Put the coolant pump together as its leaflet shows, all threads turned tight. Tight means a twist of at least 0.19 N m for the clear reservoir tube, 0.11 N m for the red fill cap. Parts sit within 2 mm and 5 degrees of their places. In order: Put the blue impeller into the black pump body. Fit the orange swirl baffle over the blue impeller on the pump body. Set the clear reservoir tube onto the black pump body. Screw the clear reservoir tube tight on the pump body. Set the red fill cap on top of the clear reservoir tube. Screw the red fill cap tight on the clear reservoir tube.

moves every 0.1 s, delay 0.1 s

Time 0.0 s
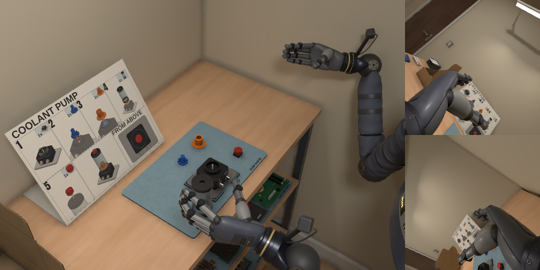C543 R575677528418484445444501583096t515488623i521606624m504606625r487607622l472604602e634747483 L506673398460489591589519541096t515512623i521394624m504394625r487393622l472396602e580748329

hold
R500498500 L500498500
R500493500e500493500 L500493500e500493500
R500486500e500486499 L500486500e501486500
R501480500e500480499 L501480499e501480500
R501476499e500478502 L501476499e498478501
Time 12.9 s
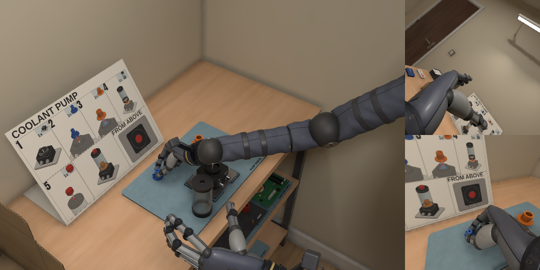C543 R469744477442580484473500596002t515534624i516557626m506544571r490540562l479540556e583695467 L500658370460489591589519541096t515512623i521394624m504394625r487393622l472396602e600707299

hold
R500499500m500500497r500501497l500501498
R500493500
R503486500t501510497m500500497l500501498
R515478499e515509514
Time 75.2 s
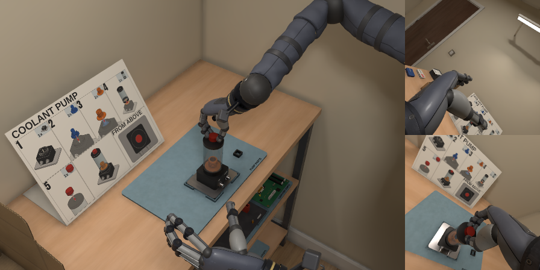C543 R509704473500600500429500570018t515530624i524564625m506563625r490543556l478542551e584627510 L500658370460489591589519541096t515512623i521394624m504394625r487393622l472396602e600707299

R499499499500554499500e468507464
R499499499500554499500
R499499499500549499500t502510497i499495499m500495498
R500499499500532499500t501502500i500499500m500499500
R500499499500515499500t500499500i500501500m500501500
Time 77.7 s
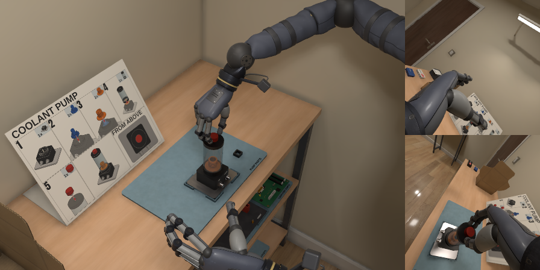C543 R509704473500600500426501433029t515525624i524569625m507569625r490540566l479539559e596635519 L500658371460489591589519541096t515512623i521394624m504394625r487393622l472396602e600707299

R500501500500453500500
R499500500500447500500
R499500499500445500500
R499501499500444500500t500505500i500495500m500495500
R499500499501444500500
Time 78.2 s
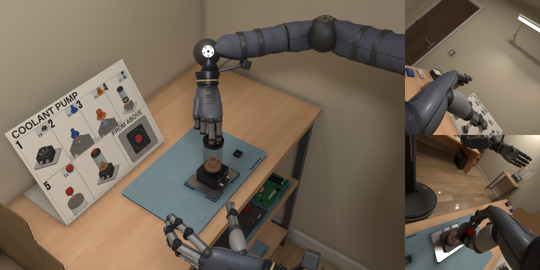C543 R509704473500600500513499401029t515525624i524569625m507569625r490540566l479539560e581646507 L500658371460489591589519541096t515512623i521394624m504394625r487393622l472396602e600707299

R500499499501449500500t500505500i500495500m500495500
R500498499501469500500t500502500i500495500m500495500
Rt499500500i500499500m500495500
Rt499507498i499498499m500499499
Rt500514496i499496498m500497498r500500497l500500498
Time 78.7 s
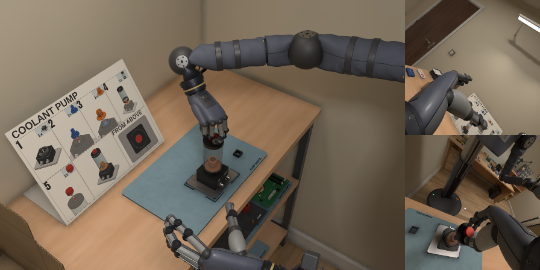C543 R509704472500600499566499424021t515526625i524563626m507562626r490540566l479539560e566646488 L500658370460489591589519541096t515512623i521394624m504394625r487393622l472396602e600707299

Rt501515496i499495499l501500497
Ri499494498m499495497r500500497
Rt501512497m499495498r500500497l501501497
Ri499494498r500500497
Rr500500497l500500498
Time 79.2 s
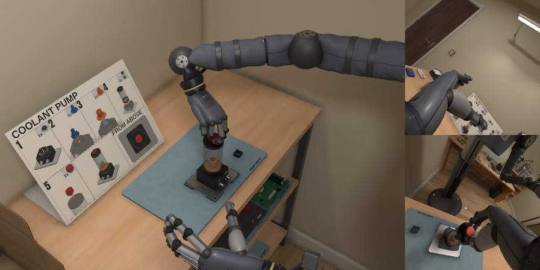C543 R509704473500600500565500424019t515529624i524563625m506563625r490540562l479540556e566646488 L500658370460489591589519541096t515512623i521394624m504394625r487393622l472396602e600706299

Rt502512497r500500497l500500498
hold
Rt502513496r500501498l500501498
hold
hold
R500499501500522500500t502514496i499493498m500494497r499501498l500501499e513498524
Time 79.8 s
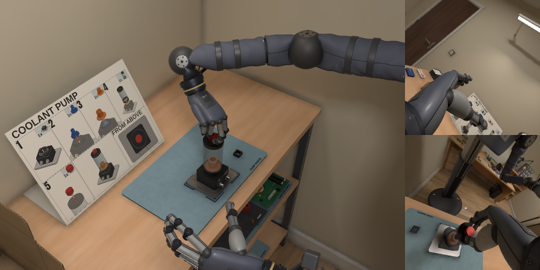C543 R509704473500600500565500424018t515529624i524563625m506563625r490541558l479540552e566646488 L500658370460489591589519541096t515512623i521394624m504394625r487393622l472396602e600706299

R501499501500544500500
R502499501500554500500t501515496i498492498l500501499
R502499501500555501500t501516495i498491498m500494498r500502499e547499551
R501499500500555501500t502516495
R501499500500554501500i498490497m500493497
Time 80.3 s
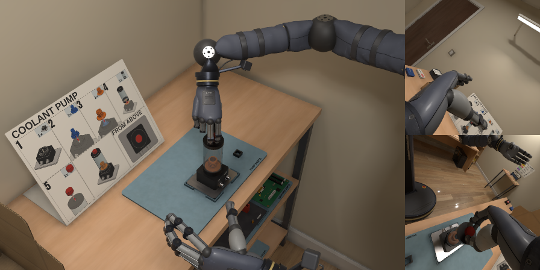C543 R509704473500600501501501400018t515530624i524564625m506563625r490542556l478542551e581646508 L500658371460489591589519541096t515512623i521394624m504394625r487393622l472396602e600707299

R501499499499549501500e533485526
R501499499499544501500e524473518
R501499500500540500500e513464510 Le502499501
R501499499500535500500
R501499499500532501500
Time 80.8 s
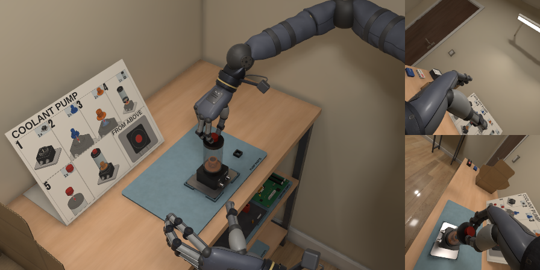C543 R509704473501600500425501434018t515530624i524563625m506562625r490543556l478542551e596636520 L500658371460489591589519541096t515512623i521394624m504394625r487393622l472396602e600706299

R501499499500531501500
R501499499500531500500e497486497
R501499499501533500500
R501499499501534500500
R500499499501539500500
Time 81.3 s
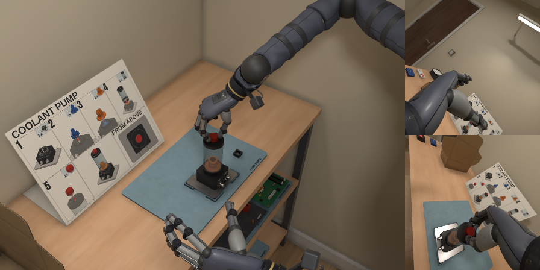C543 R509704473500600500401500486018t514530624i524564625m506563625r490543556l478542551e596628519 L500658371460489591589519541096t515512623i521394624m504394625r487393622l472396602e600707299

R500499499501547500500e477503485
R500499499501553500500 Le500498498
R500498498501555500500
R500499498501555500500
R499499499501555500500t504516495m500493498e465509465
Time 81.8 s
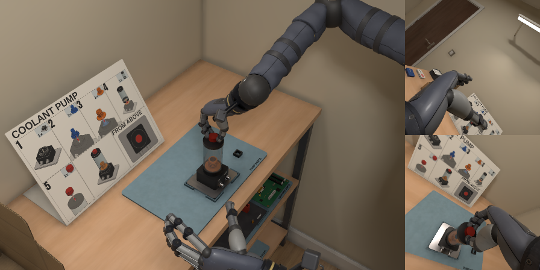C543 R509704473500600499425501566018t514530624i524563625m506563624r490543556l478542551e584630510 L500658371460489591589519541096t515512623i521394624m504394625r487393622l472396602e600707299

R499498499501555499500
R499498499501555499500e471512465
R499499499501544500500t501508498i499495499m500497499
R499498499501526500500t499500500i500499500m500500499
R500498499500511500500t500499500i500501500m500502500
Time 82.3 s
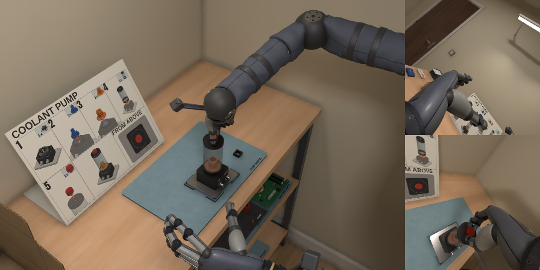C543 R509704473500600500513500599019t514529624i524564626m505563625r490543556l478542551e569636494 L500658370460489591589519541096t515512623i521394624m504394625r487393622l472396602e600707299

R500497500t501497500i500503500m500502500
R500497500500489500500t501496500i500504500m500503500
R500498500500467500500e512488518
R501500500500451500500
R502500500500445500500e527485533
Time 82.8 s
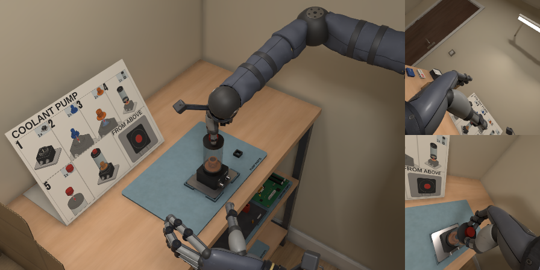C543 R509703472500600500488500599028t515525624i524568626m505567625r490543556l478542551e570635496 L500658370460489591589519541096t515512623i521394624m504394625r487393622l472396602e600707299

R502500501500445500500m500501500r500499502l500499501
R501500501500445500500i500501500r500498504l500499503
R500500500500445500500m501501500r500499503e537495532
R500500500500445500500m501501500r500498506l501497503
R500499501499449500500r500499505l501499505e530495521
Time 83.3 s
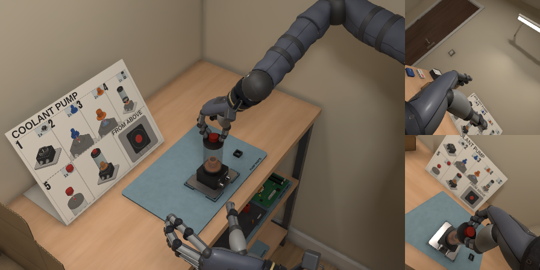C543 R509704472501600500409500542029t515524624i524569626m506568625r490542559l478541554e587630513 L500658370460489591589519541096t515512623i521394624m504394625r487393622l472396602e600707299

R500500501499457500500m500501500r500499505e519492512
R499499501499464501500r500500502
R500500501499467500500r500500502l500500502
R499499502500469500500
R498500501500470501500
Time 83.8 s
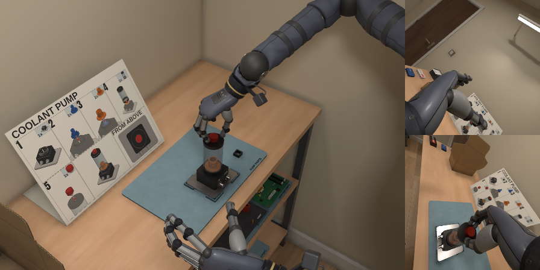C543 R510703473501600500404501470030t515524624i524569626m506569625r490540565l479539559e596627519 L500658370460489591589519541096t515512623i521394624m504394625r487393622l472396602e600707299

R499500501500471500500e500522502
R500500501500469500500e500532501 Le501499500
R501501500500464500500e496539497
R500501500500461501500e489539491
R500501500500456500500
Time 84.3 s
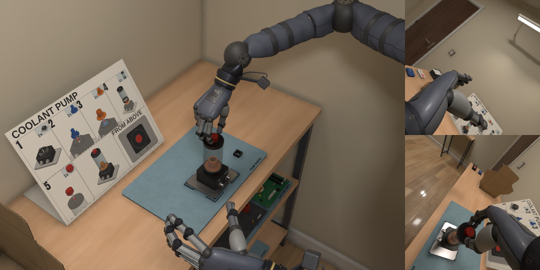C543 R509704473500600500437501422030t515524624i524569626m506569625r490540566l478539559e596639519 L500658371460489591589519541096t515512623i521394624m504394625r487393622l472396602e600706299

R499501500500449500500
R499500499500445500500
R499500499500444500500t500502500i500497499m500499500
R499500499501444500500t500505500i500493499m500495500
R499500499501445500500i500494500
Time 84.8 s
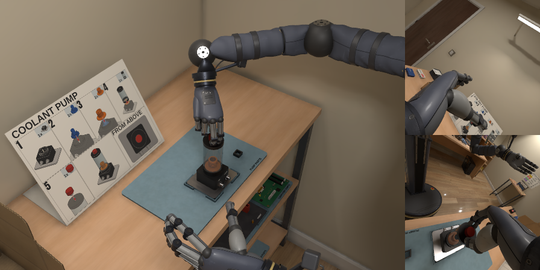C543 R509704473500600499526499403028t515525624i524568625m506569625r490540566l478539559e579648504 L500658371460489591589519541096t515512623i521394624m504394625r487393622l472396602e600707299

R500499499501461500500t500504500i500496500m500495500
R500498500501482500500t500499500i500501500m500495500
Rm500495500
Rm500495500
Rt500507499i499497500m500499499
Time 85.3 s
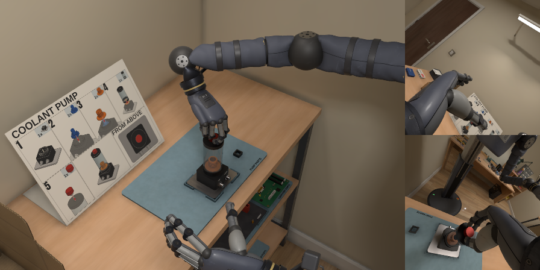C543 R509704473500600499566499425022t515526625i524565625m506562626r490540566l478539559e566647488 L500658370460489591589519541096t515512623i521394624m504394625r487393622l472396602e600707299

Rt501512497i499494498m500496497r500500498l501500498
Rt502518495i499491498m500493496r500500497
Rt501514496i499493498l501500497
Rt501511497i499494498m500494497r500500497
Rt501512497m499493497r500500497l500500498
R500500501501507500500t501515496i499492498m499492497r500500497l500500498e505497508
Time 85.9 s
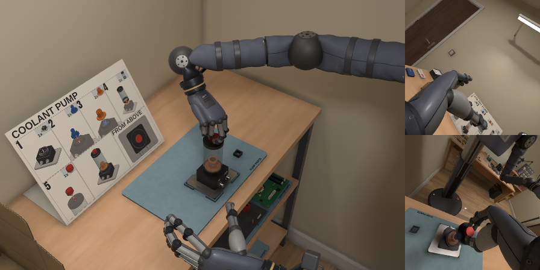C543 R509704473500600500566500425018t515529624i524563625m507562625r490540563l479539556e566647488 L500658370460489591589519541096t515512623i521394624m504394625r487393622l472396602e600706299

R500500501501526500500r500500497l500500498
R501500501500545500500t501511497i499494499m500494498l500501498
R501500501499554501500t502513496i498493498m500493497r500501497l500501498e544504554
R501500501499555501500t502515496i498492498l500501498
R501500501500555500500t503516495m500492496l500501498
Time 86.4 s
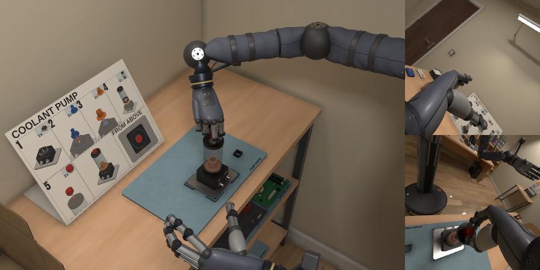C543 R509704473500600501517501401018t514529624i524563625m506562625r490540558l479540553e578648504 L500658370460489591589519541096t515512623i521394624m504394625r487393622l472396602e600707299

R501500500500554500500i499491497r499501499e542493534
R501500500499549501500l500501499e533484526
R502500500499543501500m500492497r500501499
R502500500500539501500
R501500499500536500500
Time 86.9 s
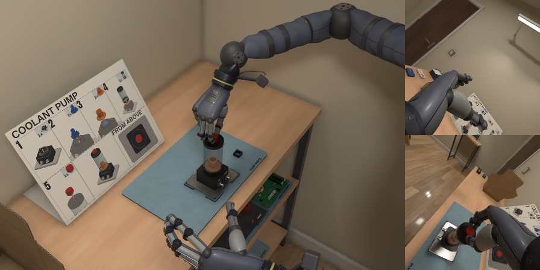C543 R509704473501600500438501421018t514530624i524563625m506562625r490542557l478542551e596643519 L500658370460489591589519541096t515512623i521394624m504394625r487393622l472396602e600707299

R501500499500534500500e504484503
R502500499500534500500
R502500499500536500500
R501500499500537500500e493499496
R501500498501540501500
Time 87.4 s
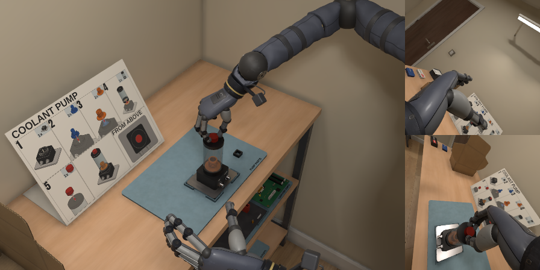C543 R509704473501600500402501481018t514530624i524563625m506563625r490542556l478542551e599637521 L500658370460489591589519541096t515512623i521394624m504394625r487393622l472396602e600706299

R501500498501547500500e476503485
R500500498500553500500
R500499498501555500500e464505473
R500499498501555500500
R499500498501555500500e463506465
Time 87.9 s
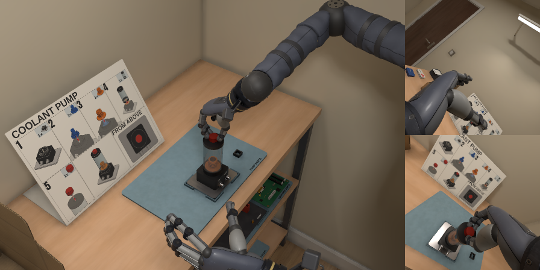C543 R509704473500600499422501563018t514530624i524563625m506562625r490542556l478542551e586639513 L500658371460489591589519541096t515512623i521394624m504394625r487393622l472396602e600707299

R499499499500555500500
R499499499501555499500e469505462
R499500498501548499500t502510498i499494499m500495499r500501500e475496466
R499499498501530500500t500502500i500499500m500499500r500501500e485490478
R500499499500514500500t500499500i500501500m500501500r500499500 Le500501500
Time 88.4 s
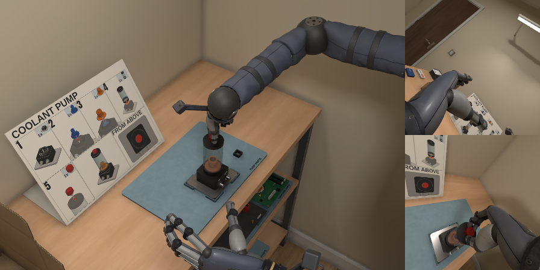C543 R509704473500600500499500600018t514530624i524563625m506562625r490542556l478542551e570641495 L500657370460489591589519541096t515512623i521394624m504394625r487393622l472396602e600706299

R500498499t501498500i500503500m500502500r500499500e495493494
R499498499500493500500t501497499i500504499m500503499e502487503
R499497500500471501500t501496500i500503500m500503500
R501499500500453500500t500498500i500502500m500502499
R502500500500446500500
